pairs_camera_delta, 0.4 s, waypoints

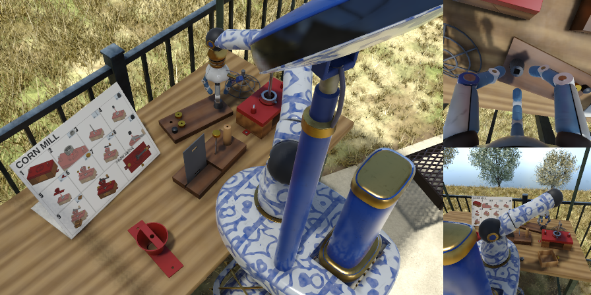R -13 -201 1652, 1 63 77, -87 38 -30, 47, tips 0 -32 147, 27 16 147, -27 16 146. Base. Camera 1233, 0 -64 -77

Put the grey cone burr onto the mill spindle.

position x=+1 y=+14 z=+19 grip=-15 thumb thumb_x=+0 thumb_y=+9 thumb_z=+0 index index_x=-8 index_y=-5 index_z=+0 middle middle_x=+7 middle_y=-4 middle_z=+1 | base forward=+0 left=+0 turn_left=+0.0
